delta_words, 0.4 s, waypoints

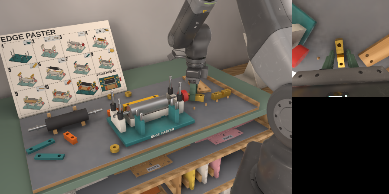R 160 467 866, -1 100 0, 31 0 95, 32. Base. Camera 1319, -2 48 88, 100 4 0

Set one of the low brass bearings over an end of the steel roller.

R right 0 tipaway 0 close 32 B500500500
